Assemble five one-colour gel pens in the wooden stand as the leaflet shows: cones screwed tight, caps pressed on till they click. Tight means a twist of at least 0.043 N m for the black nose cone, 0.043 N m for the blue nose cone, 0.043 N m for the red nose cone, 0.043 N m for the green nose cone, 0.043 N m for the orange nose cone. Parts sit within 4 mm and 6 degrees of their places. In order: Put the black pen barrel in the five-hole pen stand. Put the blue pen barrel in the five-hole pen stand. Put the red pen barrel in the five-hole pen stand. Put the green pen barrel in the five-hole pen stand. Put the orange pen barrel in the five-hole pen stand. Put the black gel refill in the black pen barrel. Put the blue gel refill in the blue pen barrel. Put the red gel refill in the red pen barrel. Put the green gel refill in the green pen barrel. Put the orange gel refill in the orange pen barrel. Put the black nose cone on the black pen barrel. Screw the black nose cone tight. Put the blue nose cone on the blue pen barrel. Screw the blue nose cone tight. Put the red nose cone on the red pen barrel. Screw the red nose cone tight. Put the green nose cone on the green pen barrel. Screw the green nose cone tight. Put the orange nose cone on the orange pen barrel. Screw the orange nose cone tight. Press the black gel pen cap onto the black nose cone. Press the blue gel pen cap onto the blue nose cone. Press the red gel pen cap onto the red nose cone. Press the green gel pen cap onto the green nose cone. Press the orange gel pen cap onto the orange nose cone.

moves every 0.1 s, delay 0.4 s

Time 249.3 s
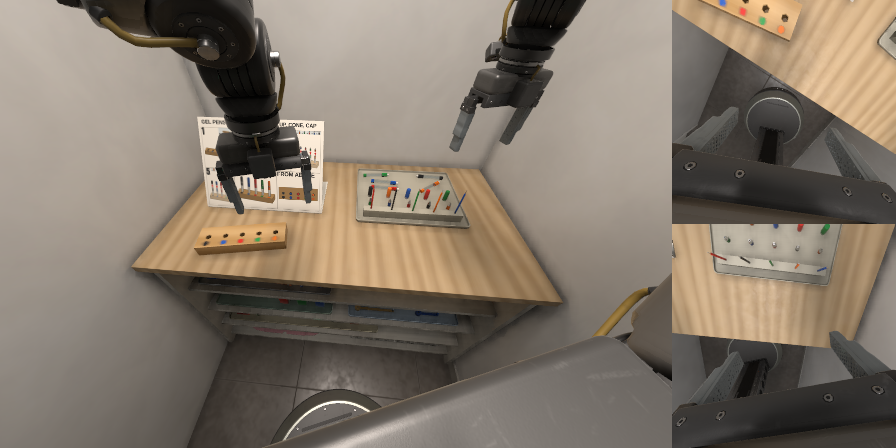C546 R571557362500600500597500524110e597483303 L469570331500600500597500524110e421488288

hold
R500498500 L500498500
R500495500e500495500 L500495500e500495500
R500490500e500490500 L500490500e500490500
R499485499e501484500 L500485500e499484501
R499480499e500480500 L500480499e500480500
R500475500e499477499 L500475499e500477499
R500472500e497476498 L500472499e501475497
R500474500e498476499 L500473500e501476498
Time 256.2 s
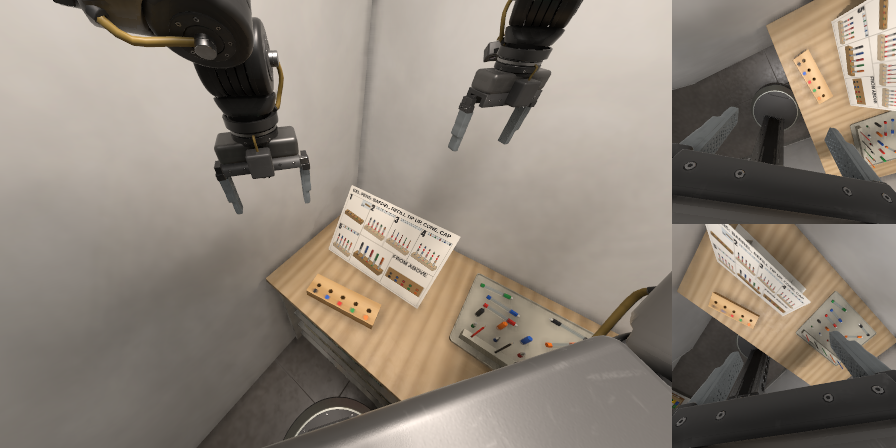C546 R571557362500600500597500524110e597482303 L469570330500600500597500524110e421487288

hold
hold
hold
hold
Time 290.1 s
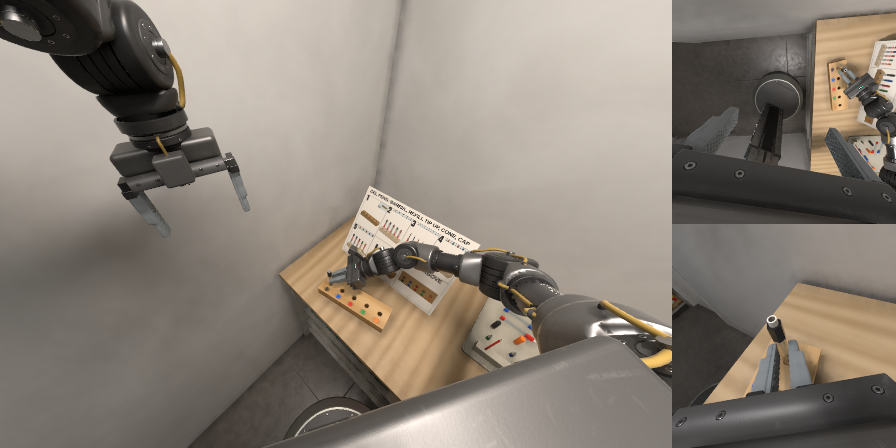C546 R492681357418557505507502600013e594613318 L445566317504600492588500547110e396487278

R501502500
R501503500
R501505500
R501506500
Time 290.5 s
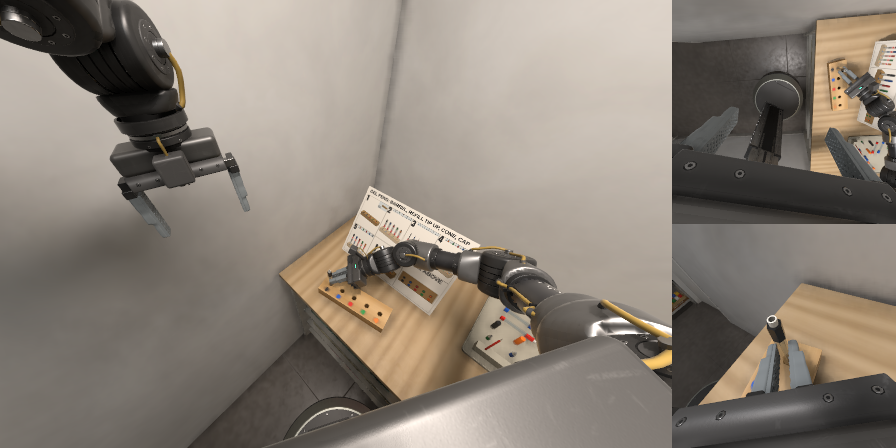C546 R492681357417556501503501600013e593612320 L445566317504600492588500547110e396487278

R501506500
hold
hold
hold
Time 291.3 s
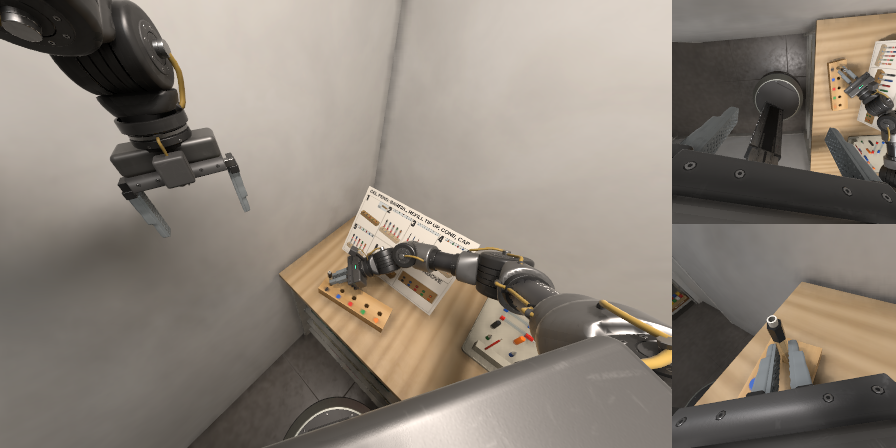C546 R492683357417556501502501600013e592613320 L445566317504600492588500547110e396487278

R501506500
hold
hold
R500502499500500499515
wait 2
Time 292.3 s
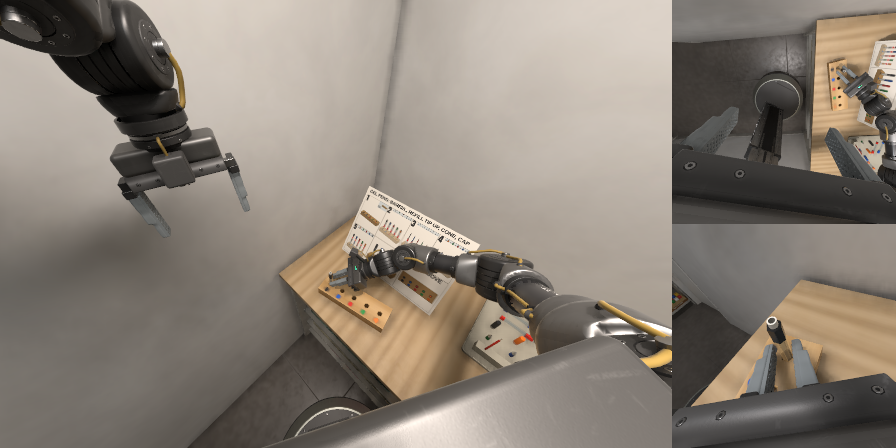C546 R493684357417555502503501600027e592614319 L445566317504600492588500547110e396487278

hold
R510493500
R521487498500500499500
R534483491500499494500
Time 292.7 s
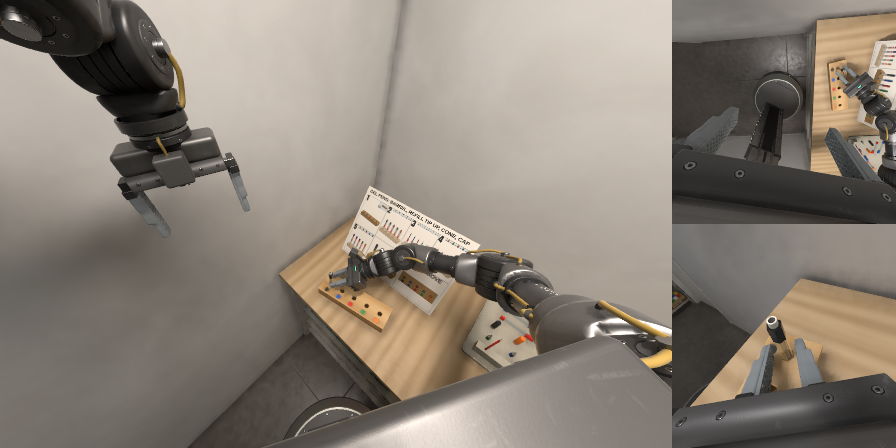C546 R493684357417556502503501600028e592614319 L445566317504600492588500547110e396487278

R540484482499498489500
R546485475500496486500
R548489469500493485500
R550491468500491485500
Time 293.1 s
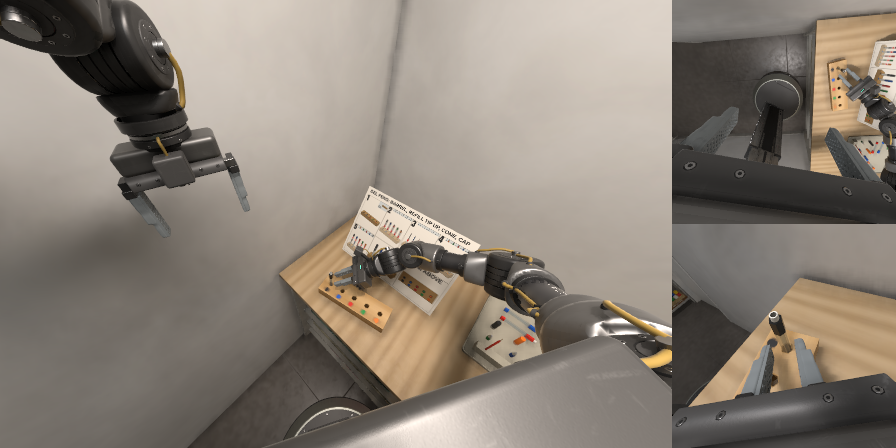C546 R498681356418557502503501600028e596612318 L445566317504600492588500547110e396487278

R551493468500490485504
R552495469501488485500e526471495
R553497470502486485500
R556498472502484485500
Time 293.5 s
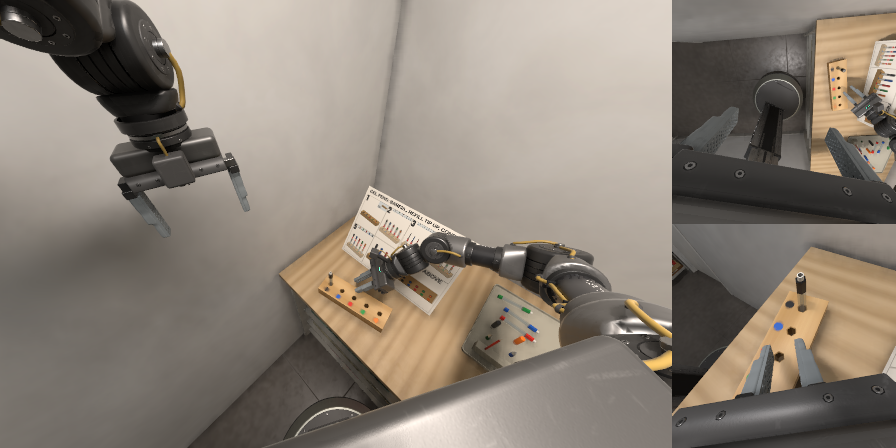C546 R519675344433574496495501600028e614599315 L445566317504600492588500547110e396487278

R556500474503483486500
R556501478504481487500
R558502480505480487500
R559502482505478488500
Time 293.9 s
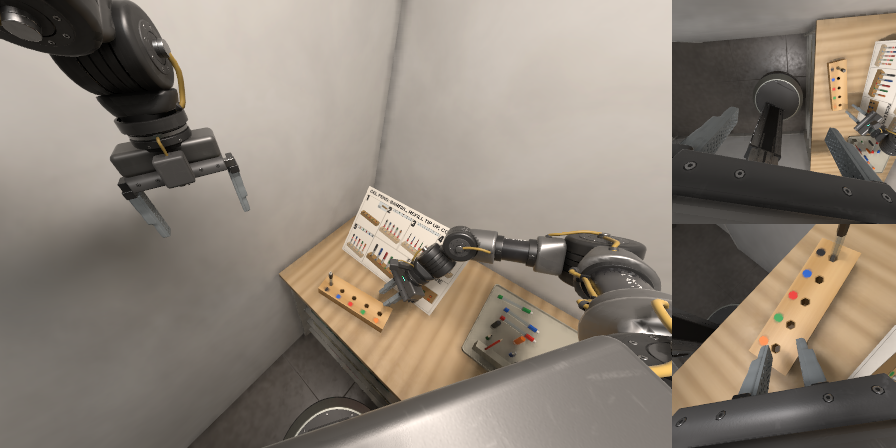C546 R541674332451586488478501597032e624589312 L445566317504600492588500547110e396487278

R560504484506477488500
R560504487507475489500
R560505490507474490500
R560505493508473492500
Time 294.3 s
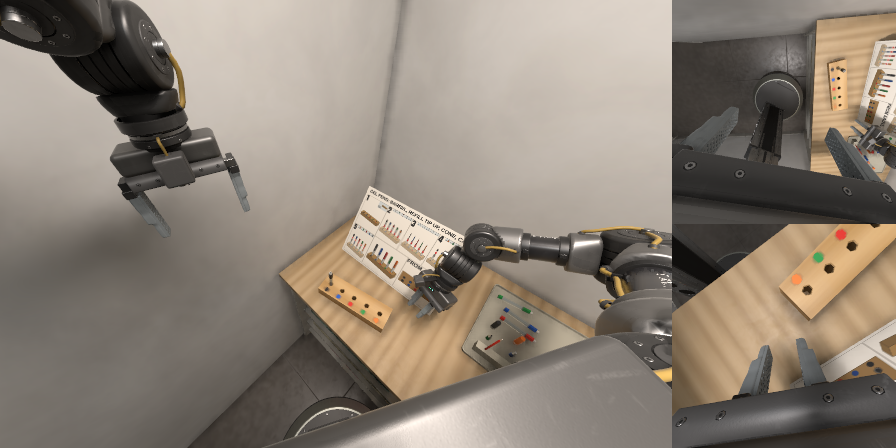C546 R564674324470594483452500588032e632581307 L445566317504600492588500547110e396487278

R560506495509473493500
R560506497510472494500
R557506498510472494500
R555505500510472495500
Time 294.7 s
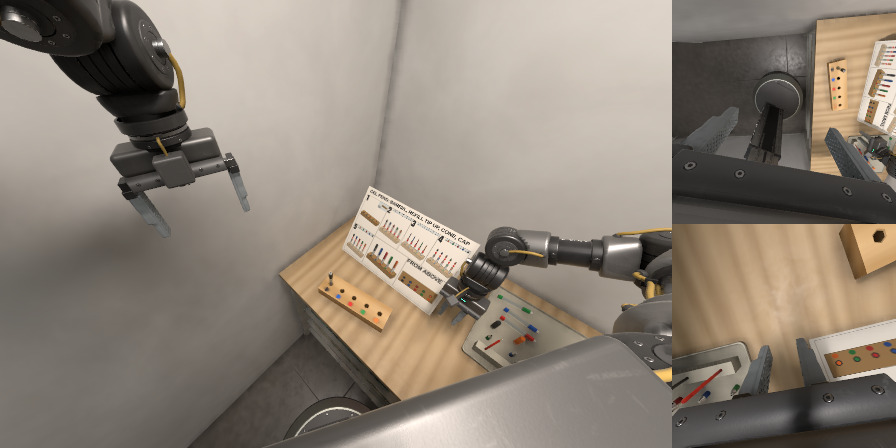C546 R588676319489598486425501566032e639575300 L445566317504600492588500547110e396487278

R554505501510472497500
R552505503510472498500
R551506503511472499500
R549505504511471501500
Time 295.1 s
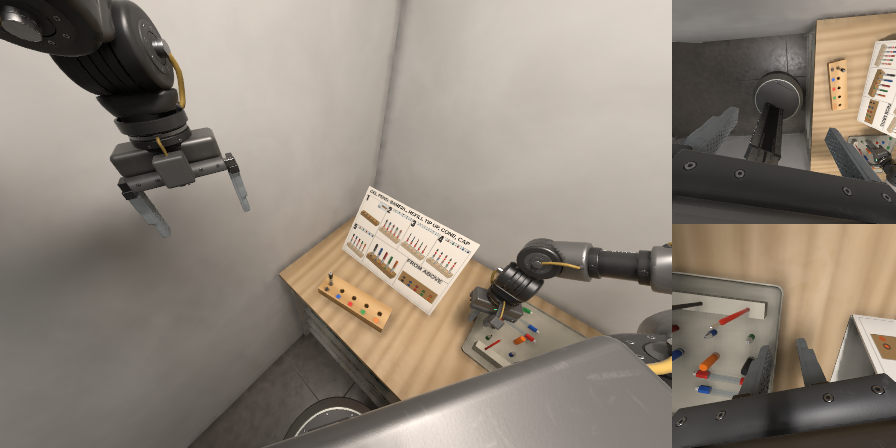C546 R612679318500600498405501532032e645568289 L445566317504600492588500547110e396487278

R549505503511471502500
R546505504512471503500
R544506503512472504500
R541507502512473505500
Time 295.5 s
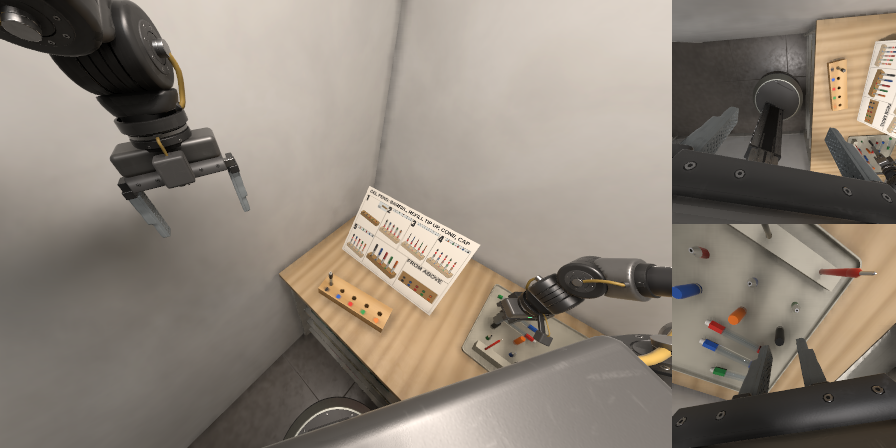C546 R633681320499599512400500493032e649560280 L445566317504600492588500547110e396487278

R537508502512474506500
R526510501511479506500
R516510500509484506500
R506507500505491504500
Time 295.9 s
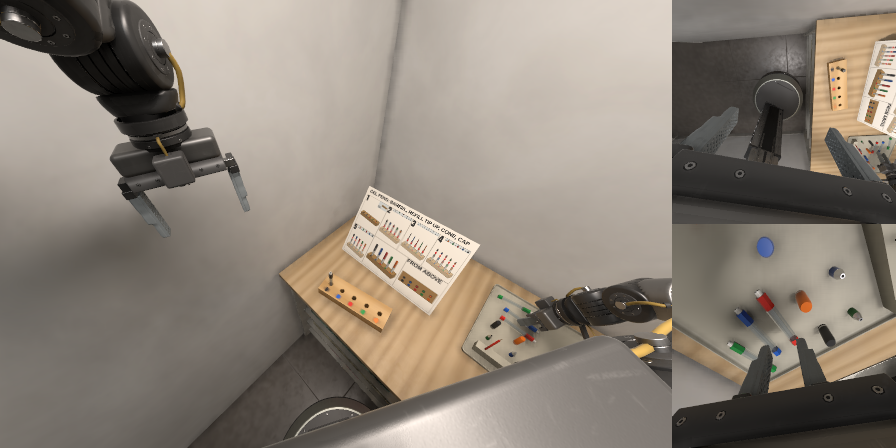C546 R651683321487596525411500455032e650559278 L445566317504600492588500547110e396487278

hold
hold
hold
hold
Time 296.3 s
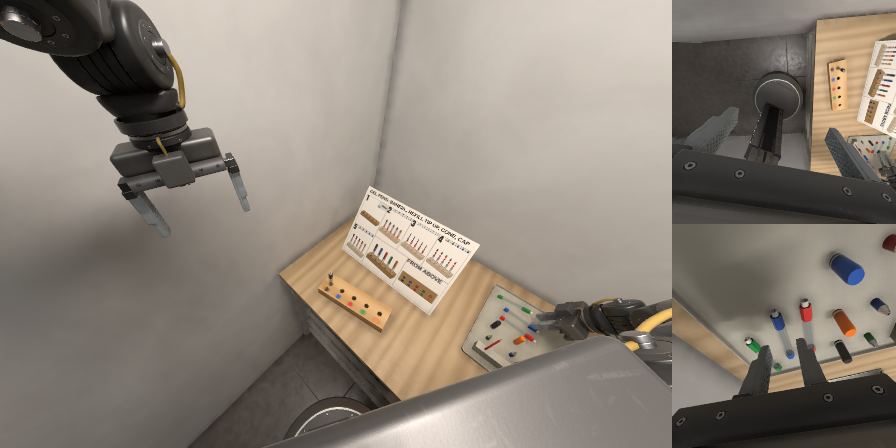C546 R659687321473591531424500435032e648568280 L445566317504600492588500547110e396487278

R500513500
R500524500e493527508
R499526500e491529510
R500517501e493520507
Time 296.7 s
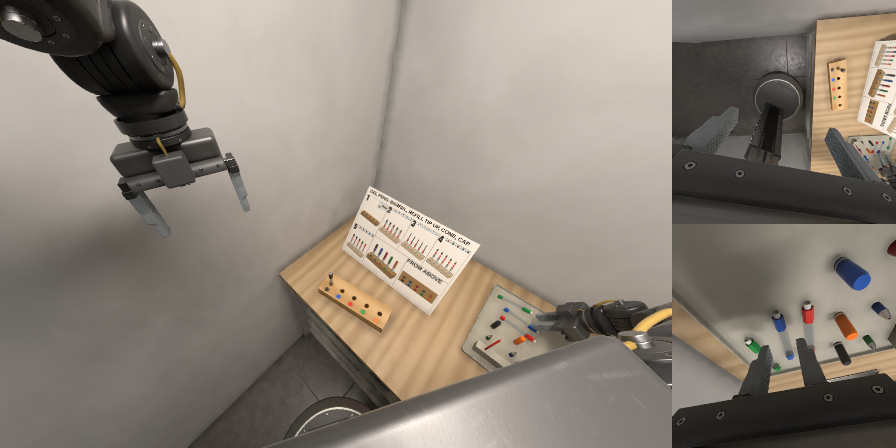C546 R659687321473591532424500434032e649568280 L445566317504600492588500547110e396487278

R499508500e498511501
Re500504500
hold
R500500500500500500477
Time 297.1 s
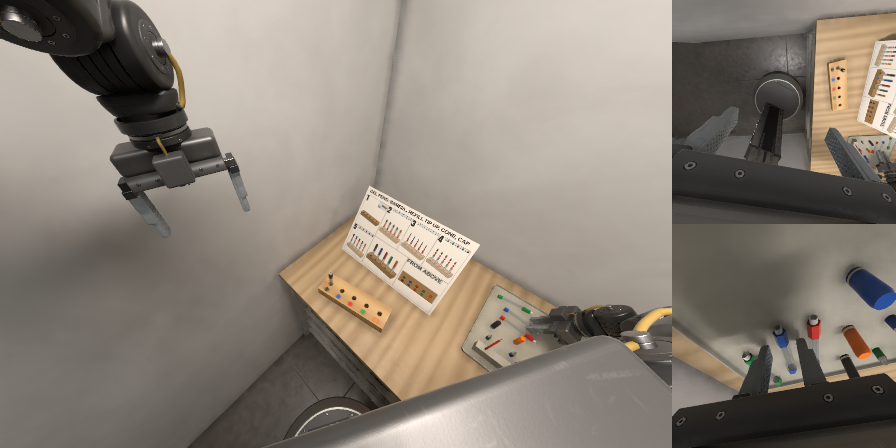C546 R659696321472591532424500434032e645578283 L445566317504600492588500547110e396487278

hold
hold
hold
hold
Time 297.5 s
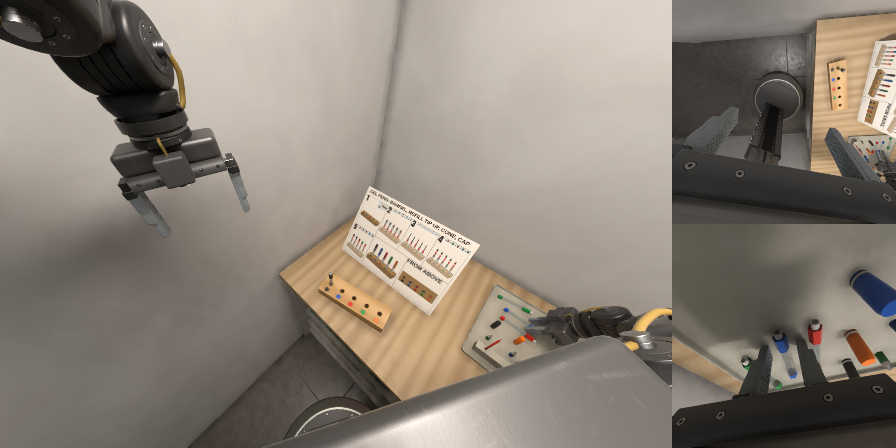C546 R659696321472591532424500435032e646579283 L445566317504600492588500547110e396487279

hold
hold
R500500500500500500504
hold
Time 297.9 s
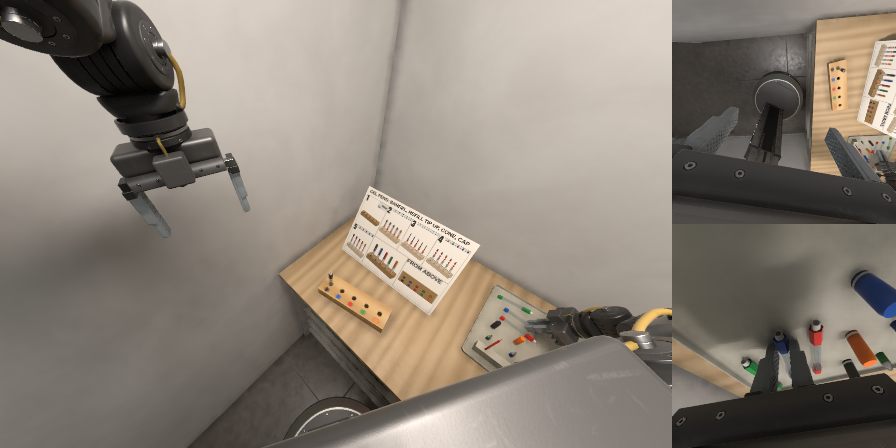C546 R659697321472591532424500435015e645579283 L445566317504600492588500547110e396487278

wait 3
R499495500
R499491500500501500500
R497485500496508497500
R492481499491516493500
R482477497487522492500
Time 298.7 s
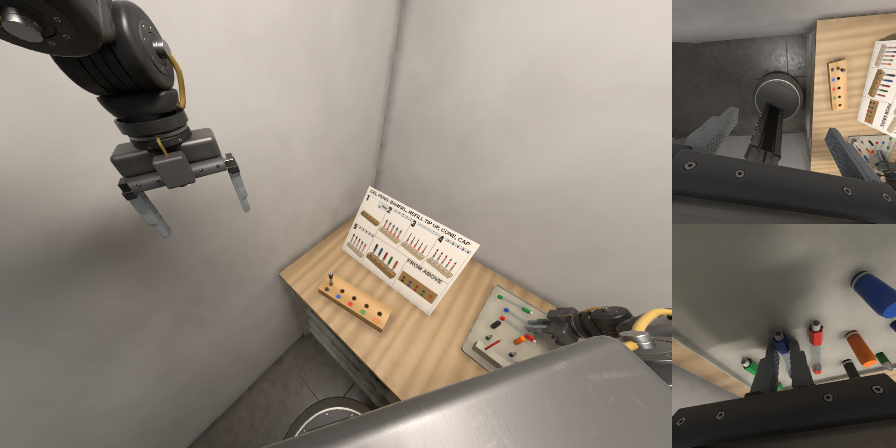C546 R659697321472591532424500435015e645579283 L445566317504600492588500547110e396487278

R473477495485524493500
R466478495485526494500
R463479495485526495500
R458481496485527497500
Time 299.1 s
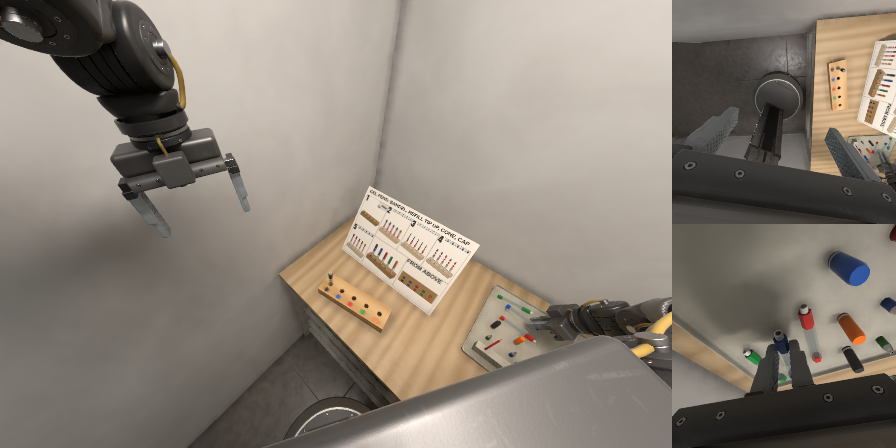C546 R657690321482594528415500447015e648569282 L445566317504600492588500547110e396487278

R456483497485527498500
R451484499485527500500
R449484499485527501500
R446485499486528502500
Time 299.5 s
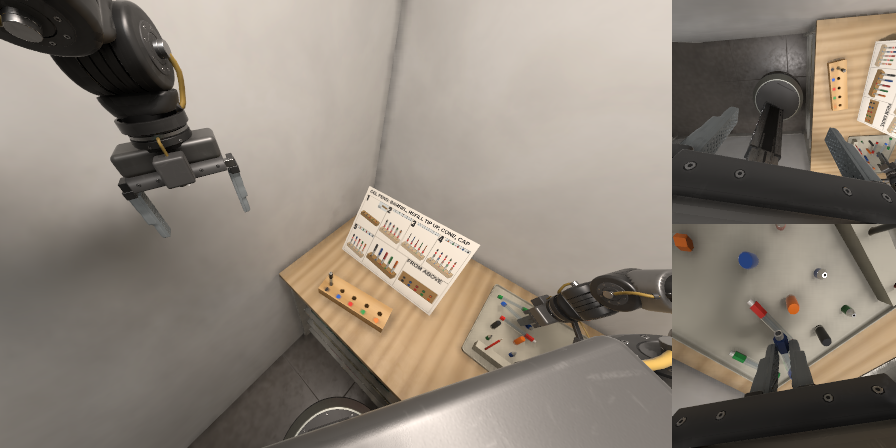C546 R641680319498600510401500485015e650559279 L445566317504600492588500547110e396487278

R444486500486528503500
R443487501486528505500
R441488503487528506500
R439489504488528507500
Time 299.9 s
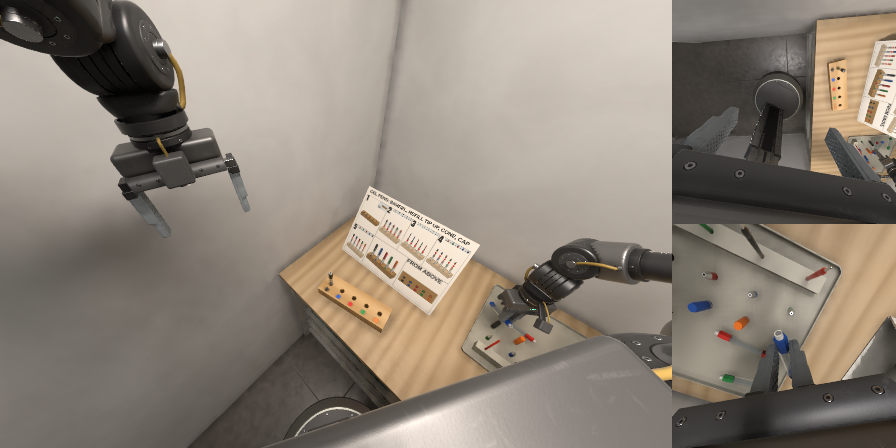C546 R624675318498600493402499518015e648562284 L445566317504600492588500547110e396487278

R438489505489527509500
R438490506490527510500
R439491508491527510500e490509514
R438491510492527511500e491509512
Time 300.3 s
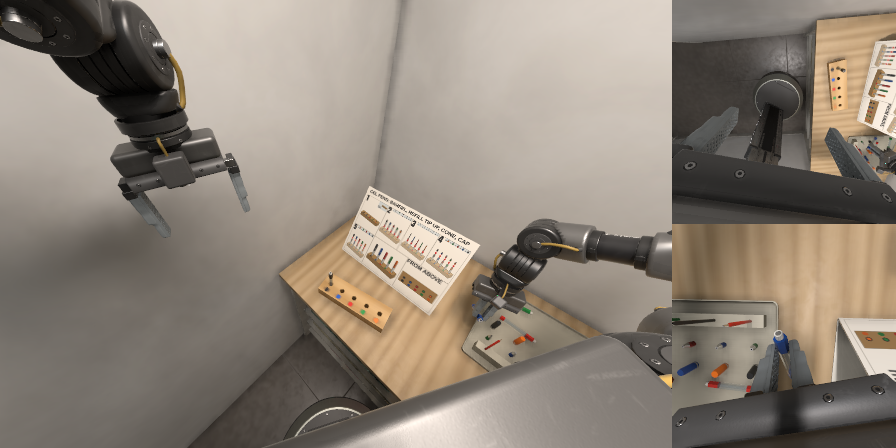C546 R597669319484596478419500559015e642569296 L445566317504600492588500547110e396487278

R439492512493527512500e492510509
R438493514494527513500
R438493516495527514500
R439494518497526514500
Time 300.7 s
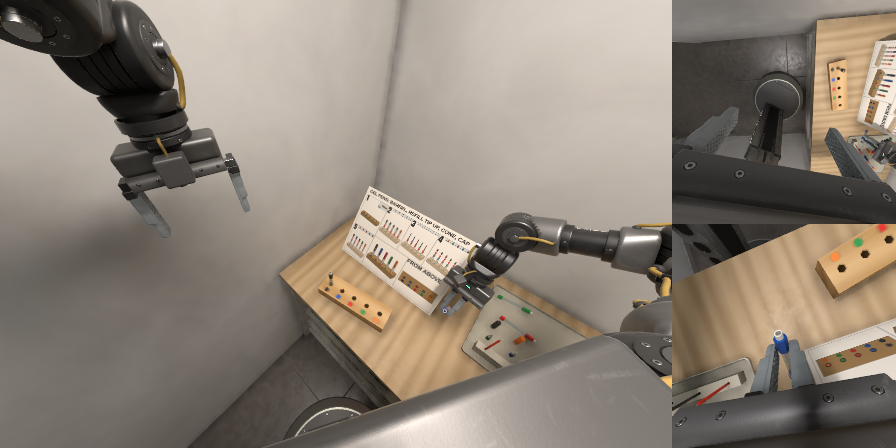C546 R573665323462589476446500584015e638573302 L445566317504600492588500547110e396487278

R441495520499526514500
R441497521500527515500
R441498522501527516500
R443499525502527515500
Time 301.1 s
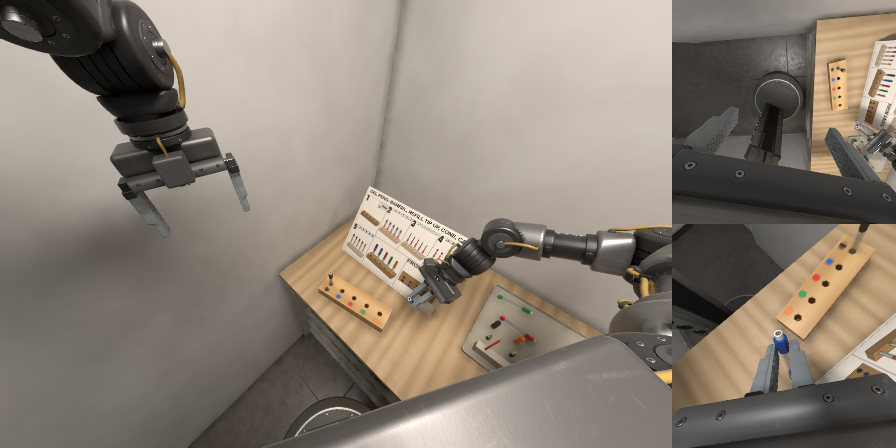C546 R548662329440579487480501598015e634579304 L445566317504600492588500547110e396487278

R445501526504527515500
R447505528506527516500e472548495
R453509527507526515500
R465514522506522512500
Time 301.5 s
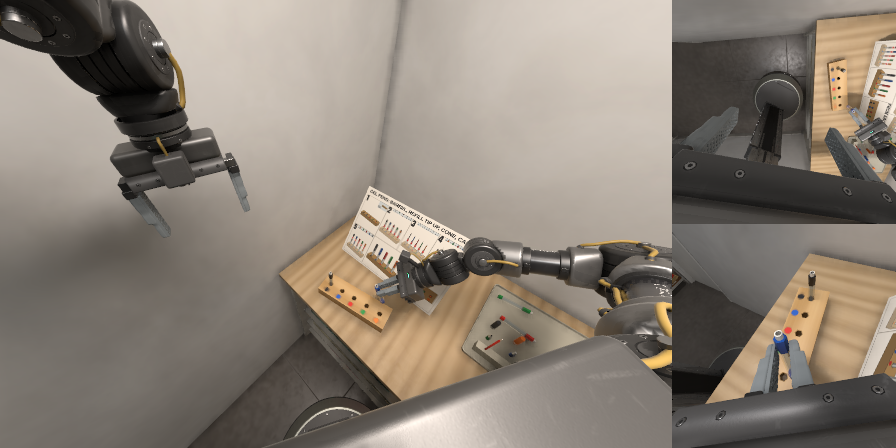C546 R524661338425565512516500599015e629591305 L445566317504600492588500547110e396487278

R480517514505517509500
R492512508504511505500
R498506503
hold
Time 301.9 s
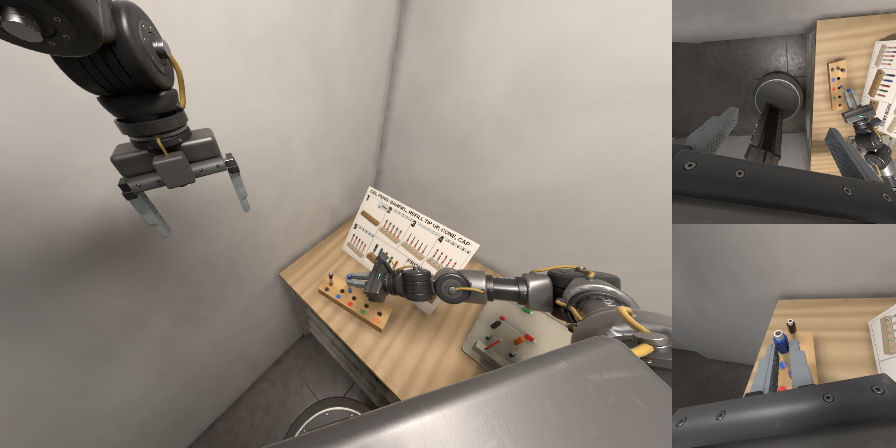C546 R506663347422549540546501589015e619606304 L445566317504600492588500547110e396487278

R501501500
hold
hold
hold
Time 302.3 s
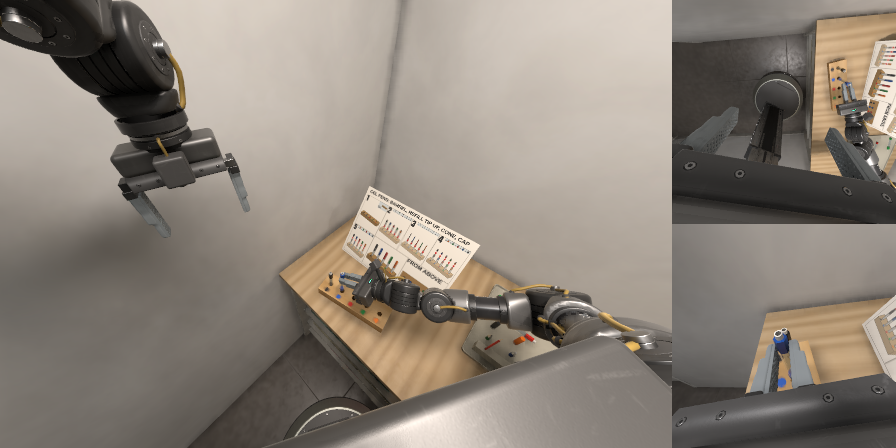C546 R502667350425542551556500583015e612618299 L445566317504600492588500547110e396487278

R500502500
R500505500
R500507500
R501506500
R500505500
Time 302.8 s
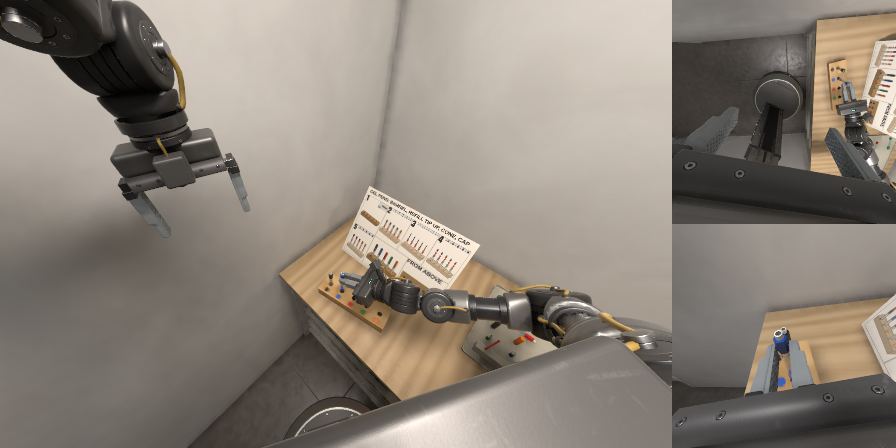C546 R502667350425542551556500583015e612618299 L445566317504600492588500547110e396487278

R500504500
R500504500
R500504500
R500504499
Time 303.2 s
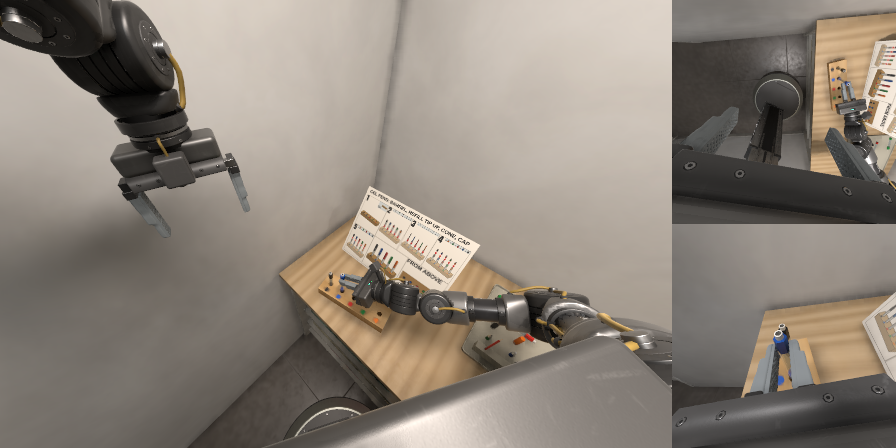C546 R502670350425542551556500583015e612618298 L445566317504600492588500547110e396487278

R500505499
R500507500
R499506500
R500506500
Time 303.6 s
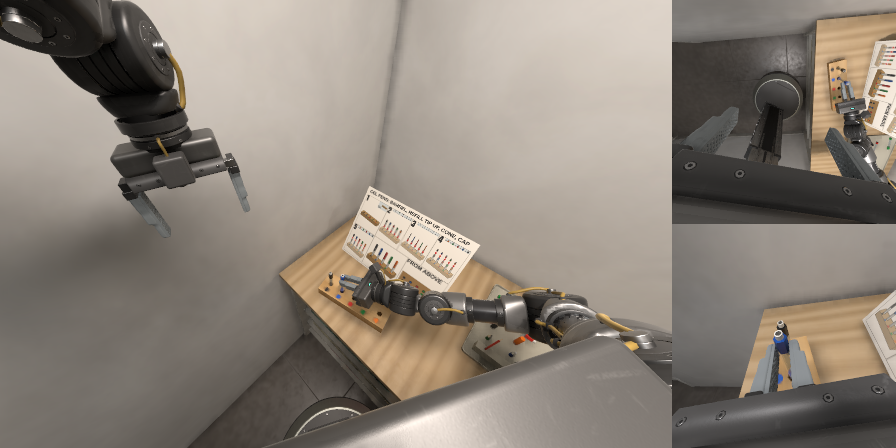C546 R502671350425542551556500583015e611619298 L445566317504600492588500547110e396487278

R500506500
R500505500
R500505500
R500505500
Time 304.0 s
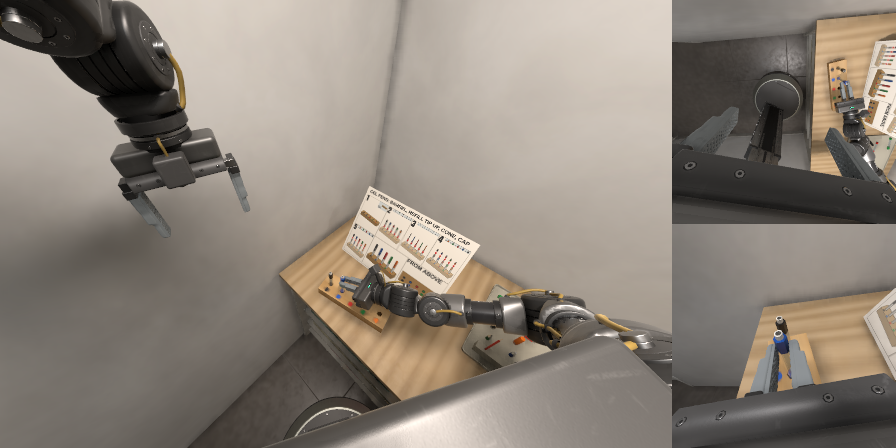C546 R502674350425542551556500583015e610620297 L445566317504600492588500547110e396487278

R500506500
R500506500
R500505500
hold
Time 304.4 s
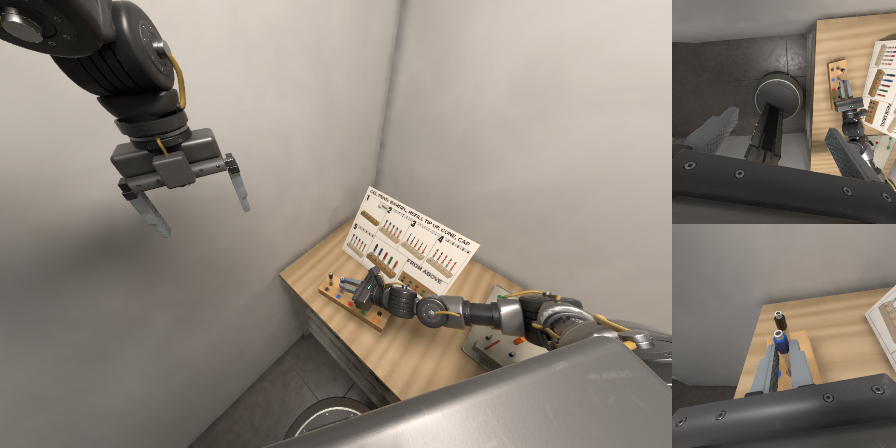C546 R502676350425542551556500583015e610621297 L445566317504600492588500547110e396487278

hold
R500500500500500499514
hold
R500500500500500500500
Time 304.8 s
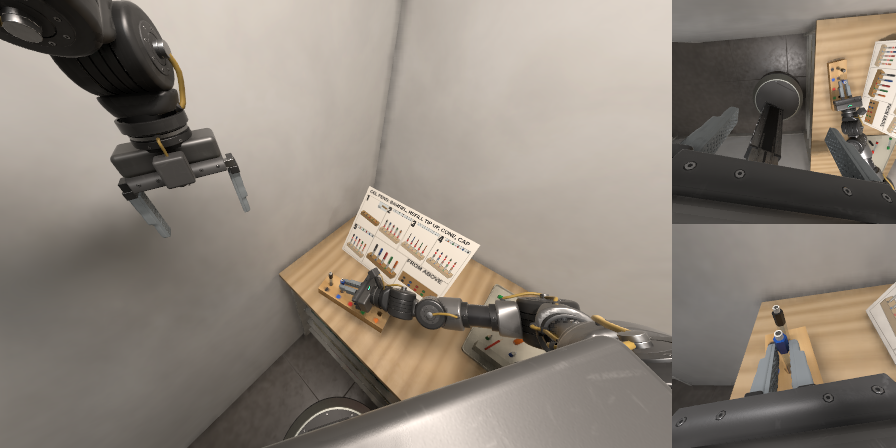C546 R502678350425542551556500583015e609622297 L445566317504600492588500547110e396487278

hold
hold
hold
R508495494
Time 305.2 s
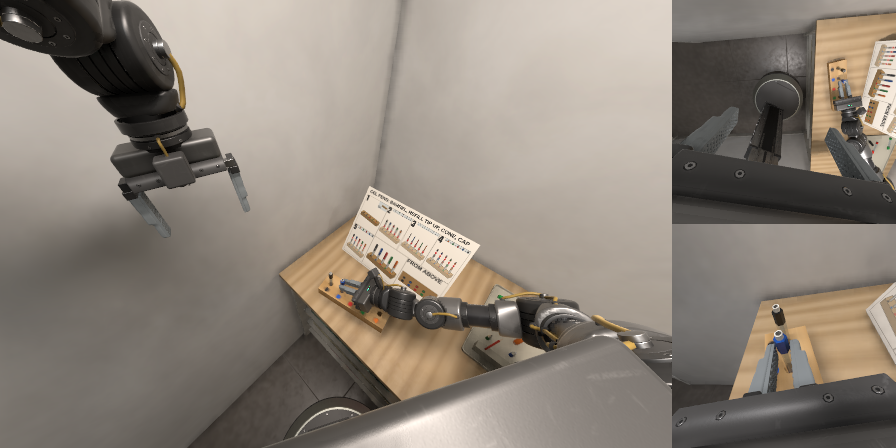C546 R502678350425543551556500583024e609622297 L445566317504600492588500547110e396487278

R518490487499498499500
R531489479497491494500
R540490473494483489500
R548492471493479485500
R553495472493477483500
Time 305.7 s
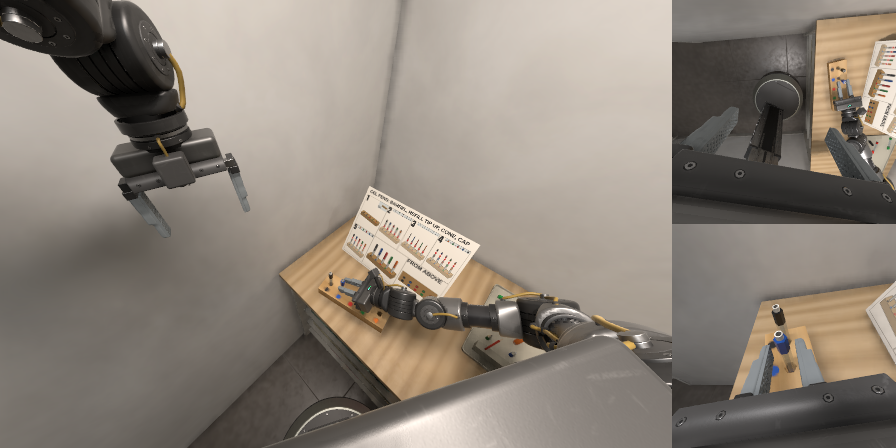C546 R505677349425543551556500583029e613620295 L445566317504600492588500547110e396487278

R555499473494476483500e527449510
R557500475495475482500
R558501477497475482500
R560502479498475483500
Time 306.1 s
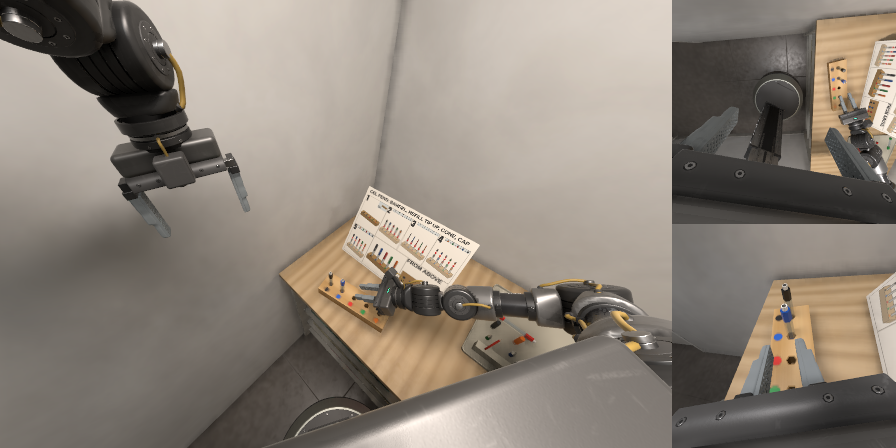C546 R521673338424558530537499593029e627601299 L445566317504600492588500547110e396487278

R561503481500474483500
R561504483501474483500
R561504485503474484500
R561504487504473485500
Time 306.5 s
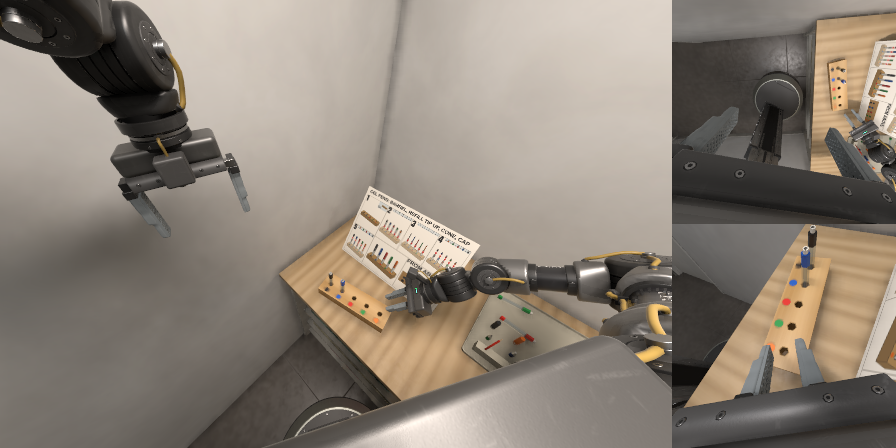C546 R541673329433574506508499600029e634588300 L445566317504600492588500547110e396487278

R561504489505473486500
R560505490506472486500
R559505492508472487500
R558505493509472489500
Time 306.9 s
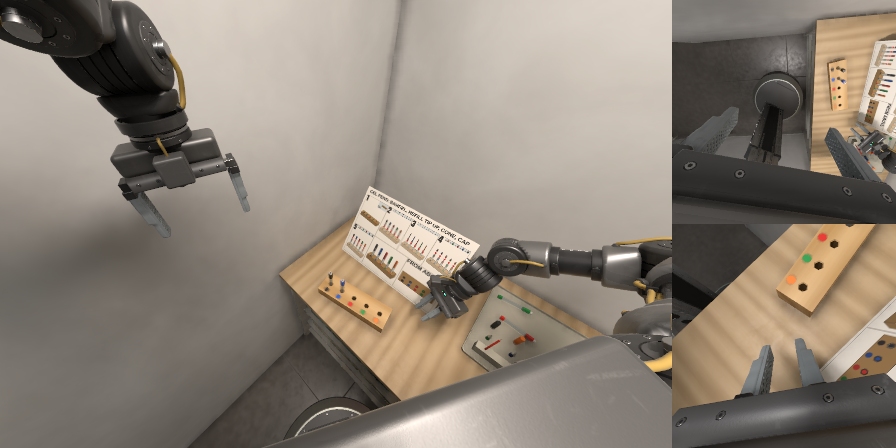C546 R568675321455588486468499595029e639577299 L445566317504600492588500547110e396487278

R557504495509472490500
R553504495510473491500
R550504496511473492500
R549504497511472493500
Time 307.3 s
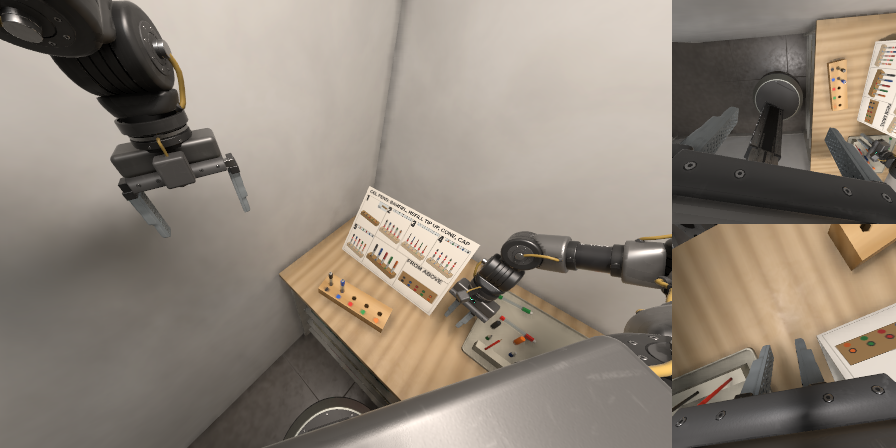C546 R589676318476595482439499579029e641573296 L445566317504600492588500547110e396487278

R547504498512472495500
R544504498512472496500
R542503498512472497500
R539503499512472499500
